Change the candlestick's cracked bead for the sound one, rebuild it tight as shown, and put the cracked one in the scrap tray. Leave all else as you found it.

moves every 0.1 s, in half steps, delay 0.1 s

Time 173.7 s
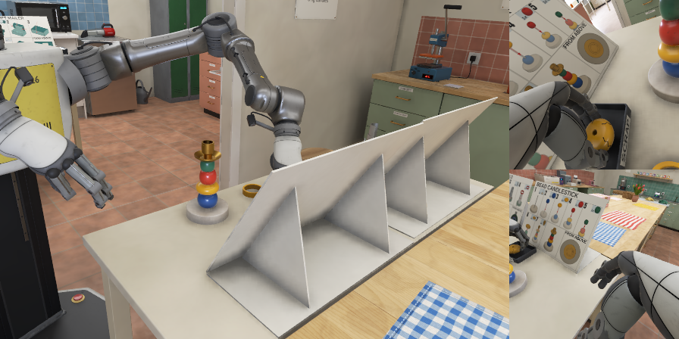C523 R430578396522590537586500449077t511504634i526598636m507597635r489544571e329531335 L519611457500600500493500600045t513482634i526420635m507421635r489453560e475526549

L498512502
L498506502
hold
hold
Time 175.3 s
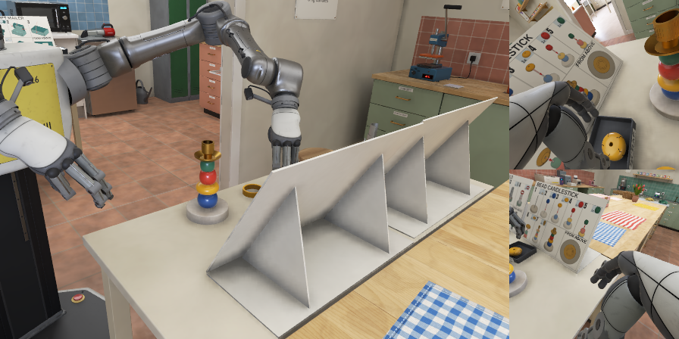C523 R430578396522590537586500449077t511504634i526598636m507597635r489544571e329531335 L517591458500600500493500600062t512488634i525410635m507410635r489456569e471518554

L483444507
L487464508
L491484507
hold
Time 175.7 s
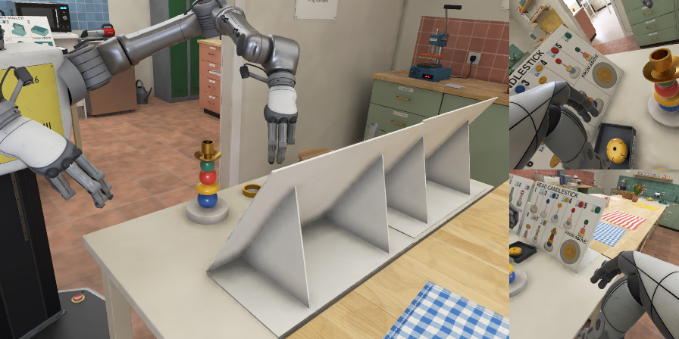C523 R430578396522590537586500449077t511504634i526598636m507597635r489544571e329531335 L514581460500600500493500600063t512489634i525410635m507410635r489456571e468513557

hold
hold
hold
hold
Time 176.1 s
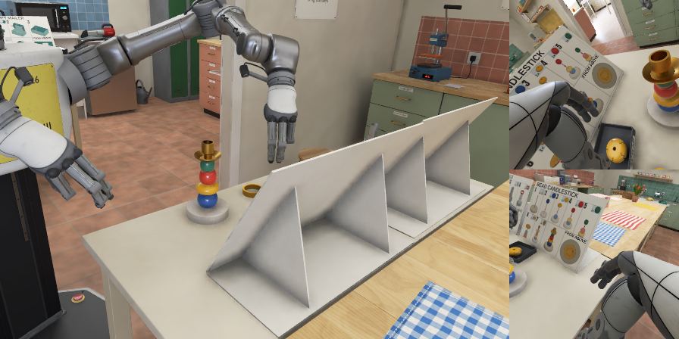C523 R430578396522590537586500449077t511504634i526598636m507597635r489544571e329531335 L514581460500600500493500600063t512489634i525410635m507410635r489456571e467513558

hold
hold
hold
